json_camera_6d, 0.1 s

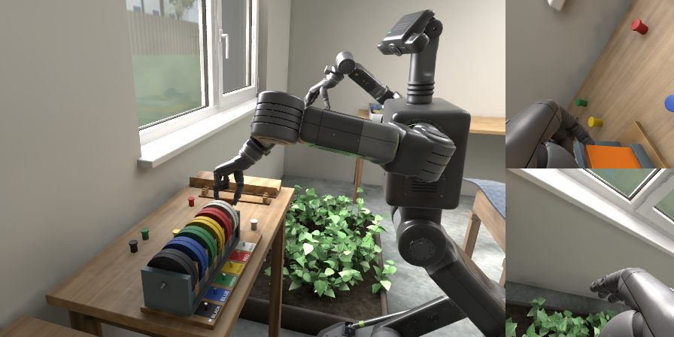R 275 -252 1435, -1 95 33, -75 -22 62, 96, tips 15 -12 123, 21 106 124, 4 106 125, -13 107 122, -28 104 102. L -82 93 997, -12 99 -7, 96 10 -26, 24, tips 15 -18 124, 15 -68 125, 6 -45 63, -10 -43 56, -22 -42 51. Base. Camera 534, 1 -94 -33
{"right": {"position": [0.275, -0.252, 1.435], "rotation": [-0.658, 0.240, -0.714, -0.753, -0.221, 0.620], "gripper": 0.096, "thumb": [0.015, -0.012, 0.123], "index": [0.021, 0.106, 0.124], "middle": [0.004, 0.106, 0.125], "ring": [-0.013, 0.107, 0.122], "little": [-0.028, 0.104, 0.102]}, "left": {"position": [-0.082, 0.093, 0.997], "rotation": [0.246, 0.101, 0.964, 0.962, 0.096, -0.255], "gripper": 0.024, "thumb": [0.015, -0.018, 0.124], "index": [0.015, -0.068, 0.125], "middle": [0.006, -0.045, 0.063], "ring": [-0.010, -0.043, 0.056], "little": [-0.022, -0.042, 0.051]}, "base": [0.000, 0.000, 0.000]}

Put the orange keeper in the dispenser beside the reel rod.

{"right": {"position": [0.275, -0.252, 1.435], "rotation": [-0.658, 0.240, -0.714, -0.753, -0.222, 0.620], "gripper": 0.096, "thumb": [0.015, -0.012, 0.123], "index": [0.021, 0.106, 0.124], "middle": [0.004, 0.106, 0.125], "ring": [-0.013, 0.107, 0.122], "little": [-0.028, 0.104, 0.102]}, "left": {"position": [-0.081, 0.098, 0.996], "rotation": [0.245, 0.094, 0.965, 0.962, 0.101, -0.254], "gripper": 0.009, "thumb": [0.016, -0.030, 0.122], "index": [0.017, -0.057, 0.122], "middle": [0.006, -0.045, 0.063], "ring": [-0.010, -0.043, 0.056], "little": [-0.021, -0.042, 0.051]}, "base": [0.000, 0.000, 0.000]}
